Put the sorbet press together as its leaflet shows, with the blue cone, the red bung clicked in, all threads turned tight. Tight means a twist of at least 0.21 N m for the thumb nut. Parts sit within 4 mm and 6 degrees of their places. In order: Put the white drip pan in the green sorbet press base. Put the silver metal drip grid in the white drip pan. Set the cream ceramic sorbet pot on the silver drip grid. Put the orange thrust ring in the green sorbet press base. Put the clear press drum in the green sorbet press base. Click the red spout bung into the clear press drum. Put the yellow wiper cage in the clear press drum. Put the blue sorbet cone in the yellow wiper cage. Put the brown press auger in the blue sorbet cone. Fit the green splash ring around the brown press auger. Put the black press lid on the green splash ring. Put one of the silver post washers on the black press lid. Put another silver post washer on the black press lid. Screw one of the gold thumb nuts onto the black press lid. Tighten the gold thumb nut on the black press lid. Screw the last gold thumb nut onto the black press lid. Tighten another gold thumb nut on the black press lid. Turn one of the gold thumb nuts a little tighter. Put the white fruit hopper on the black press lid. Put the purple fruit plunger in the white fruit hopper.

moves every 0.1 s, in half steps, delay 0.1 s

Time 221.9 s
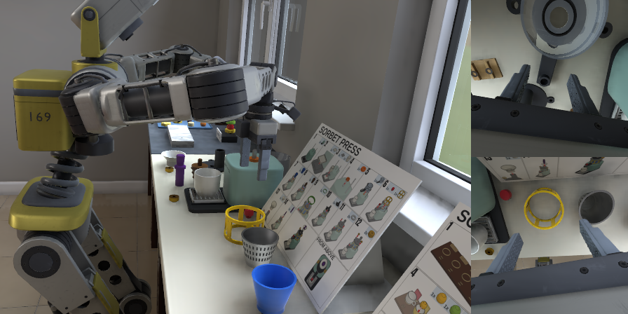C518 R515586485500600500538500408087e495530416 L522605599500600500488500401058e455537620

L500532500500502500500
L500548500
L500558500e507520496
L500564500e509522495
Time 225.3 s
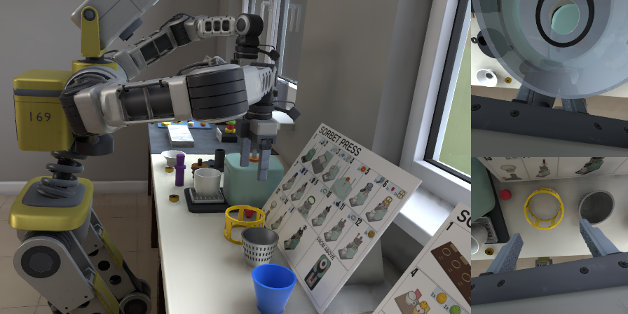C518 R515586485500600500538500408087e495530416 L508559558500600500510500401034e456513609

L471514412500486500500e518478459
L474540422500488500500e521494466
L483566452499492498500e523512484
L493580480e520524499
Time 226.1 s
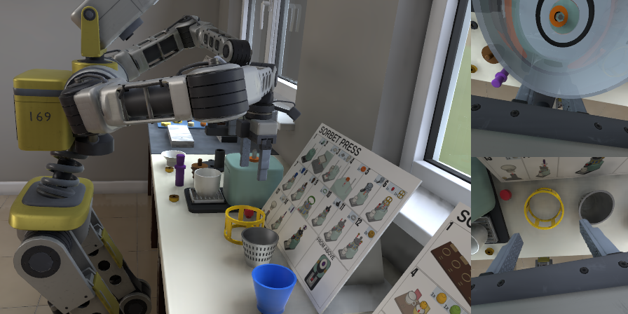C518 R516586485500600500538500408087e495530416 L501577538499600499521500402034e464513600

hold
hold
L498506501502500499500
L498514501502500496500
L500518500
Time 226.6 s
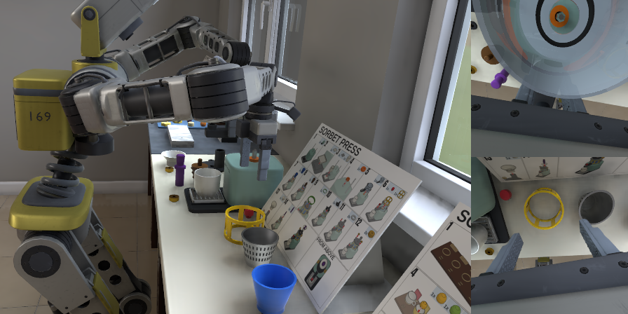C518 R515586485500600500538500408087e495530416 L501578538500600500521500402034e464514600

L500516500
L500510500
hold
hold
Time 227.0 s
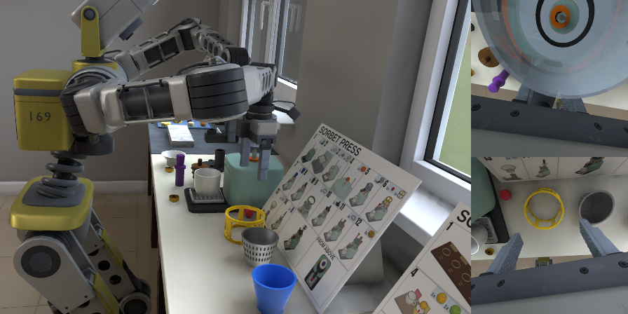C518 R516586485500600500538500408087e495530416 L501582538501600500521500402034e465515600

hold
L500510500
L499524498
L499536498
L500542500
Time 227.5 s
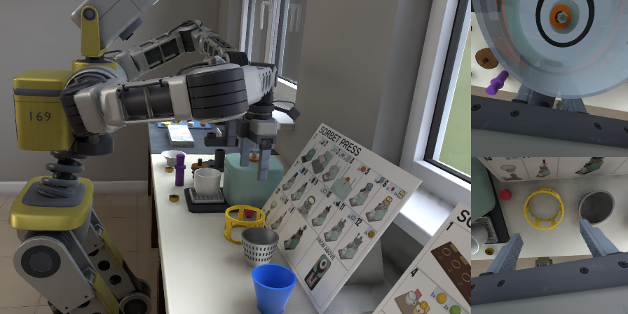C518 R516586485500600500538500408087e495530416 L501585538501600500521500402034e465516600

L498540501
L498534501
L500526500
L500518500
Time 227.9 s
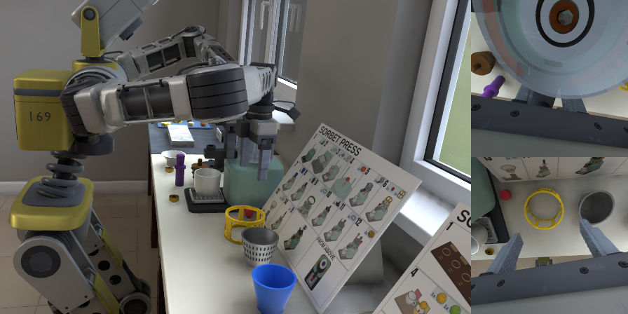C518 R516586485500600500538500408087e495530416 L501594538501600500520500402034e467520600

L500508500
hold
hold
L498502501500500500512
Le499494496
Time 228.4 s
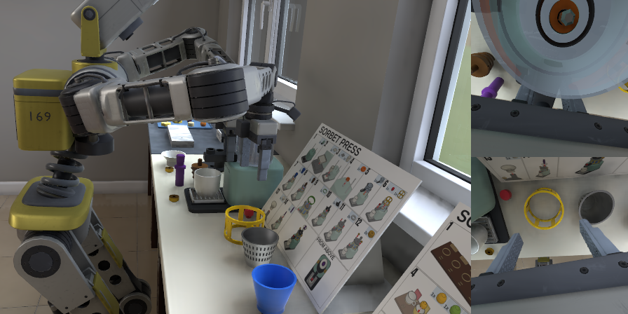C518 R516586485500600500538500408087e495530416 L501595538501600500520500402034e468522600

L500500500
hold
L500500500
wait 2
R500500513502492493460 L500484500
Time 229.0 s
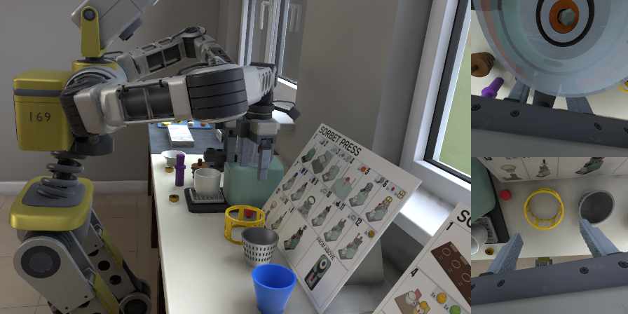C518 R515586485500600500538500408087e495530416 L501595538501600500520500402046e468521600

R501502526507482486460 L500462500
R500508531510476484464 L500430500
R501516536510476481500 L504408502
R501524538512474480500 L522406505
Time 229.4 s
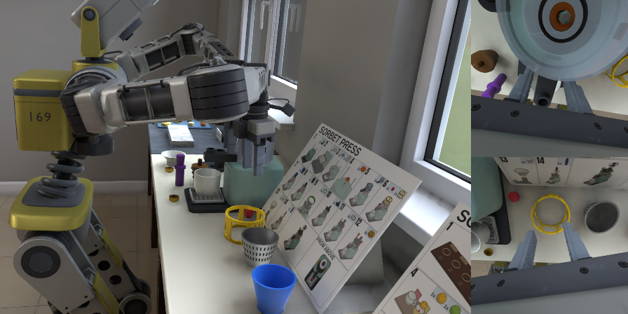C518 R516586489508600504548500413037e495530417 L501587538501600500521500402046e466517600

R501532538514474483500 L547420510501498502460e497474481
R501540538514474483500 L575456515500500503460e514494473
R500550537514474483500 L596490521498500501460e530516467
R499558540516474484500 L603512526e536528462
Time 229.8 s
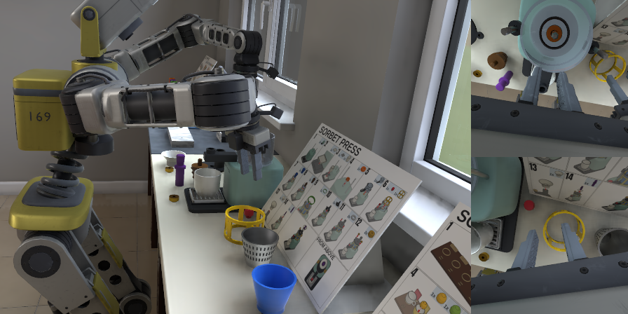C518 R516593498520596517565500424037e497534417 L511570540500600500521500402009e466513597

R499564540517474486500 L596520524e538530458
R497570537518476487500 L567522514
R497572534518478487500 L538522508
R498558525514482491500 L517516504
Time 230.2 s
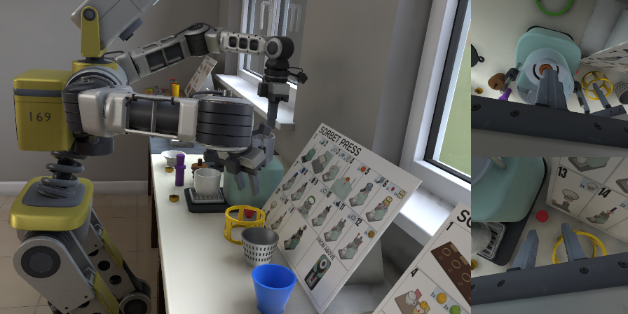C518 R516608507526591533578500438037e498543418 L530573545499600499521499402000e473519589

R499538517508488494500
R501518507
R500506500
hold
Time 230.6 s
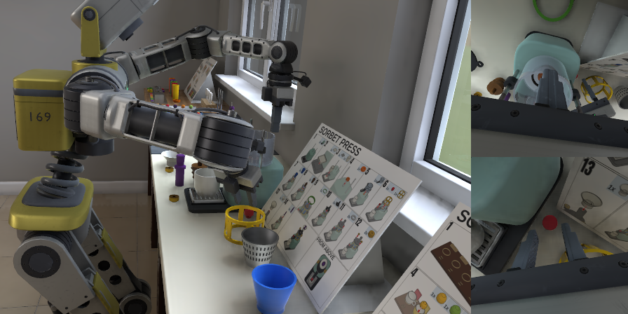C518 R515617511527587541584499446037e499550419 L532575545500600500521500402000e474520588

hold
R500500500
hold
R501502502
R505514509503500500500
R510526515
R513530518
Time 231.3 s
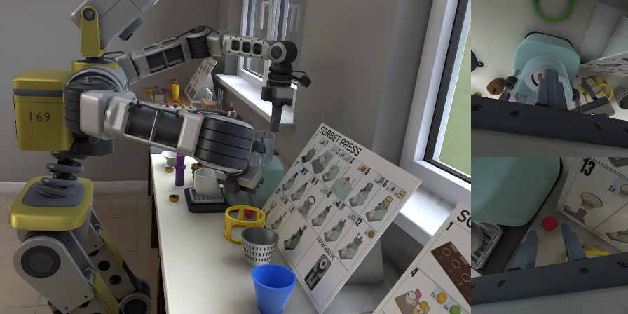C518 R516618512527587542584500446037e499551419 L532575545500600500521500402000e474520588

R511528517500498500500e510508521
R505518509
hold
R500500500
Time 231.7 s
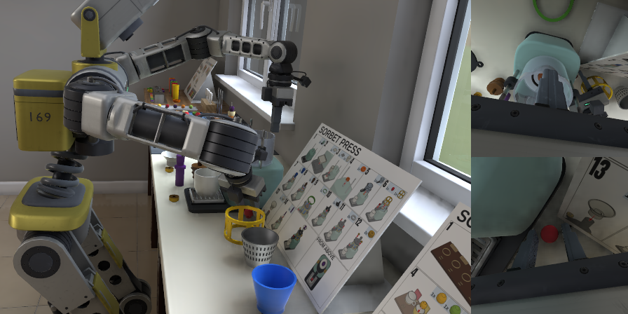C518 R518624515527587542584500446037e501553423 L533575545500600500521500402000e474520588

R500500500500500500478
hold
hold
hold
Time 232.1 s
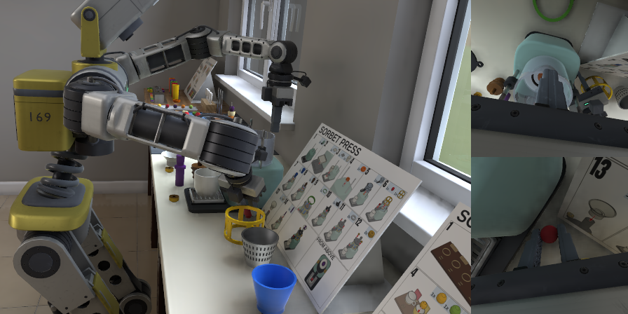C518 R518624515527587542584500446024e501554423 L532575545500600500521500402000e474520588

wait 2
R496486493
R490468488500502500500
R474446488500510500500
R456430495500518500500
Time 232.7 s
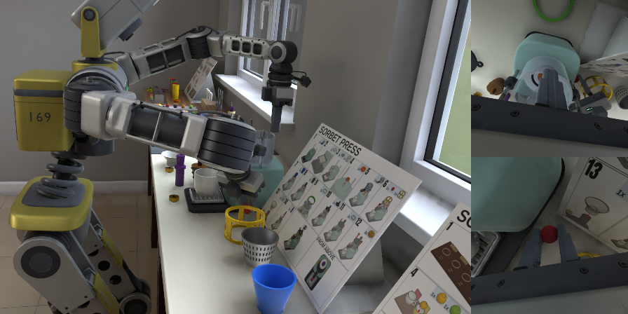C518 R516619513527587542583500445024e500552421 L533575545500600500521500402000e474520588

R447422505500526500500
R440420516500532500500
R439420520498536501500
R438422523498536501500
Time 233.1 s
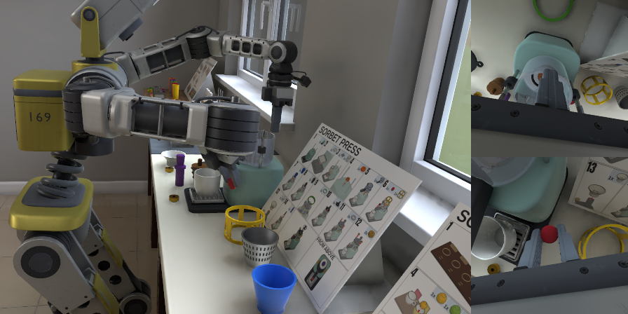C518 R504601515536586536570501429024e501545424 L532575545500600500521500402000e474520588

R440426525499540498500e520438598
R444428529499544498500
R456440534498546501500
R468454537500546503500
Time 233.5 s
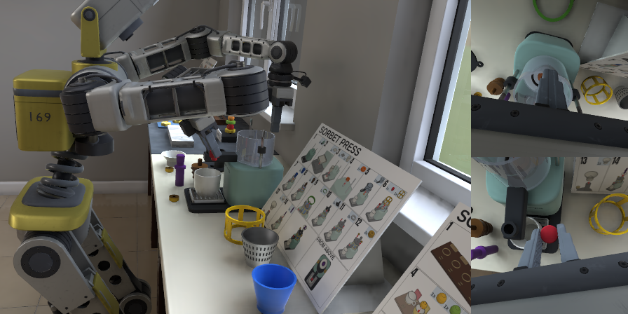C518 R491585521545586522544500410024e505533445 L532575545500600500521500402000e474520588

R481470540500546500500e485462594
R493484542500548500500e474452584
R503494547500548500500e471458577
R507500546502544499500e467464570
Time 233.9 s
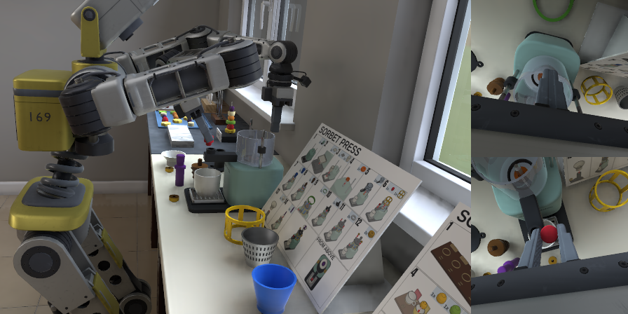C518 R488579530550587504509499400024e502523466 L532575545500600500521500402000e474520588

R506510532502532499500e476480549
R504516517500520500500
R504512507
R501506502500502500500
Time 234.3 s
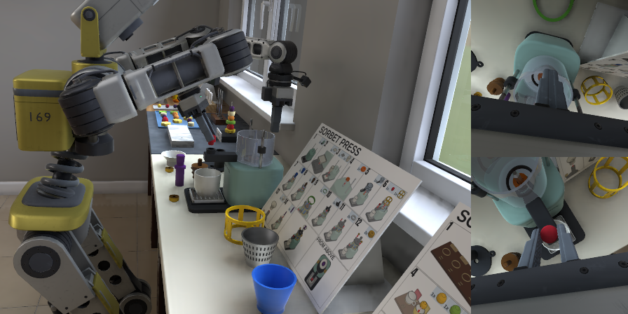C518 R489582536550586493487499401024e497519478 L532575545500600500521500402000e474520588

hold
hold
hold
R501510502501500502500 L500506500
R501522502 L499514498
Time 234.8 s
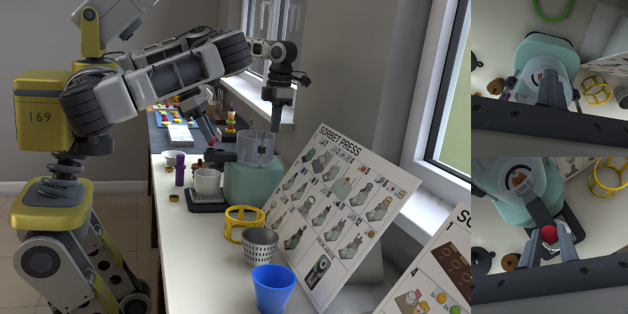C518 R489582536550586493486499401024e497519479 L532575545500600500521500402000e474520588

R500524500 L499516498
R500522500 L500514500
R503522500501498502500 L500512500501500502500
R503524500
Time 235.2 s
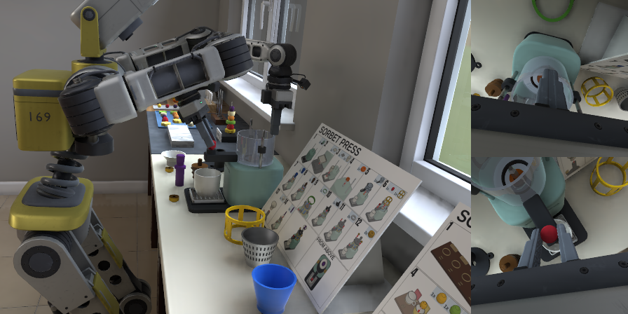C518 R489585536550586493486500401024e498521479 L532577545501600500521499402000e474521588

R503522500
hold
hold
R503510500
R500502500
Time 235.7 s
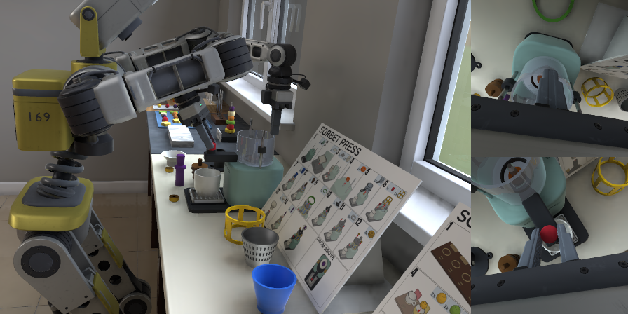C518 R489587536550586494487501401024e498522479 L532577545501600500521500402000e474521588

R500496500
R498490501
R498490501
hold
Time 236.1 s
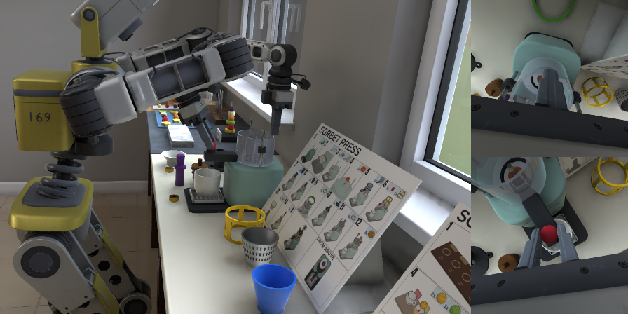C518 R489586536549587494487500401024e498522479 L533577545500600500521500402000e474521588

hold
R500502500
R500508500 L497508500
L497506500
R501502502500500500513 L500502500
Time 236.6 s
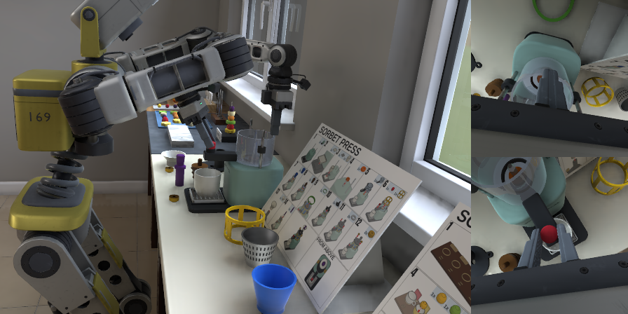C518 R489586536549587494487500401024e498522479 L532577545500600500521500402000e474521588

L500498500
L500494500
hold
hold
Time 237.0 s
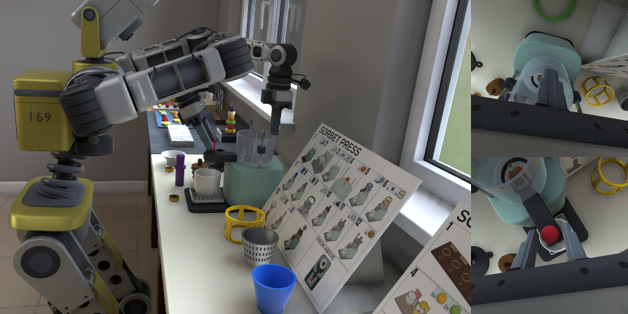C518 R489587536549587494487500401037e498522479 L532577545500600500521500402000e474521588

hold
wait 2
R500484500
R502466496
R506446479500504503500
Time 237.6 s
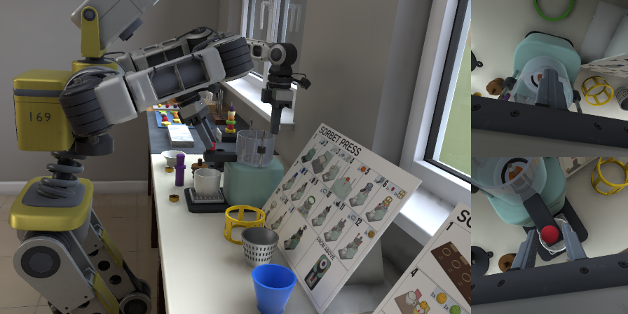C518 R489585536549587494487500401037e498521479 L532577545500600500521500402000e474521588

R512442456500506506487
R522472427502510509500
R529508407502512512500
R531524401500512513500
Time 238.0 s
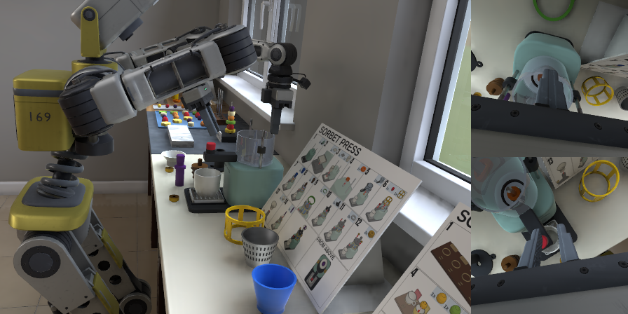C518 R492575527546589493482501402024e500517467 L532577545500600500521500402000e474521588

R529528400502514512500 L500498500
R529528400503514513500 L500486497
R530528402503512513500 L504476489500498500540
R530528402502512512500 L513482460500496500540
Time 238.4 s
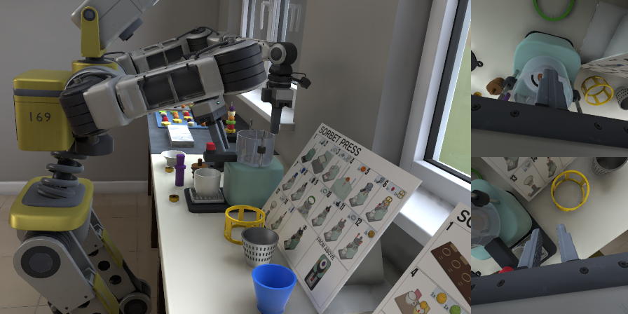C518 R499581504536593491473501404024e502523441 L532575545500600500521500402000e474521587

R530528402502514512500 L522494430500494500532e522500430
R531528401503514513500 L521506410500492500500e523506415
R531526401505514512500 L514514408500490500500e520514418
R530526402503512510500 L498528410500492500500e513518434
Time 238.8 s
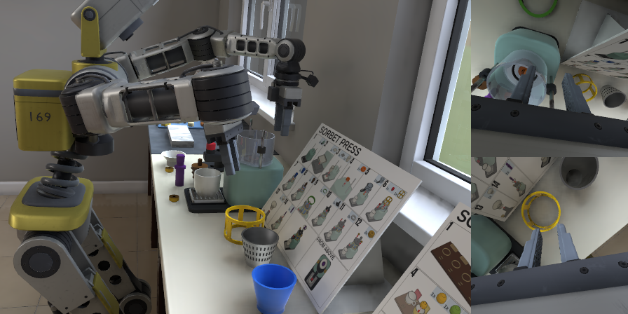C518 R506587482526596490463500407024e495532416 L536573531500600500526500403042e478521574

R530528405503512510500 L482540416499492498500e511516451
R531526403505514512500 L470548424499494498500e506514469
R531526403505514512500 L462554430500494500500e505514472
R530526402505512512500 L459558435500494500500
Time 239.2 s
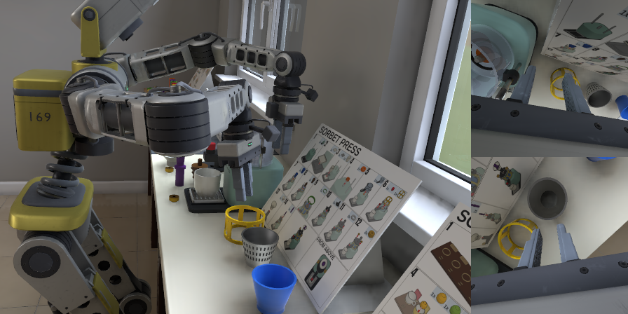C518 R512593460516598492454500411024e480539396 L533582512500600500531500405042e480524562

R531526403505512509500 L456558438499496498500
R530526405505514509500 L453558440499496498500
R530526405506514510500 L453560440500496500500
R531526406506512510500 L454558442500496500500
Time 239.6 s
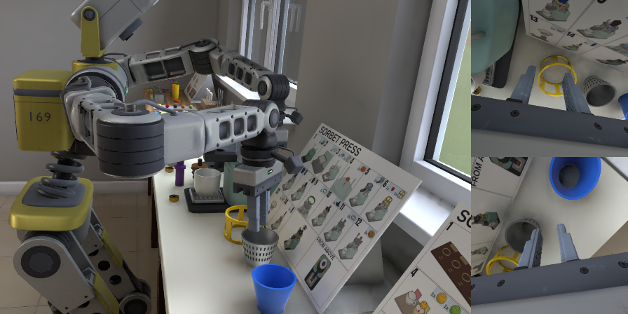C518 R519599439507600495446500416024e467545387 L522595498500600500535500406042e481528557

R529526413505510509500 L459554448500496500500e499516464
R519526442504508505500 L474544469
R509526474501504502500 L490532488
R502516493 L497516497
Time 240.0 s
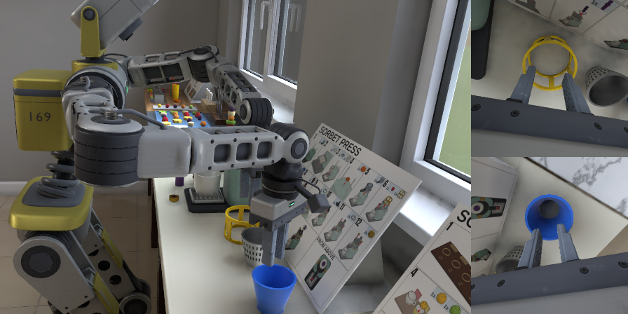C518 R524605421500600500439500421024e462546385 L514606488500600500538500407042e481532549

R500506500
hold
L500500500
hold
hold
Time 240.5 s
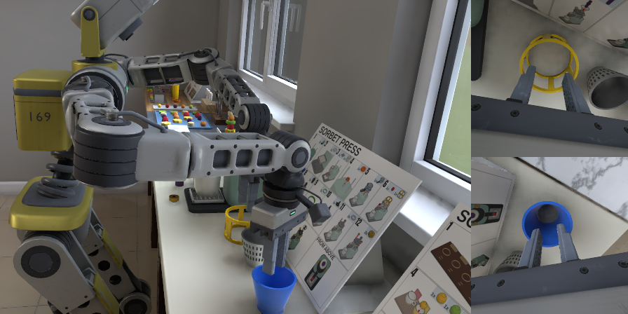C518 R525607420500600500439500421024e462547385 L514608487500600500538500407042e481534549

L500514500
L500528500
L500532500
L500528500
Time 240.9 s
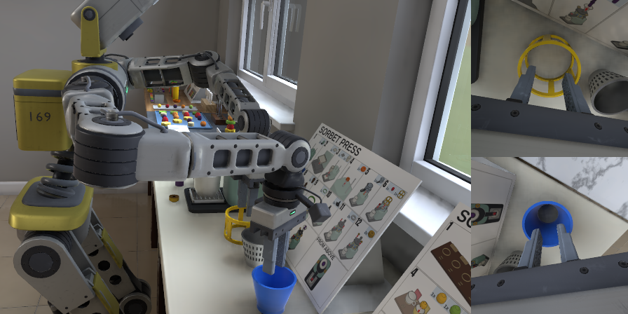C518 R525607420500600500439500421024e462547385 L514612487500600500538500407042e482536549

L500518500
L500506500500500500529
hold
hold
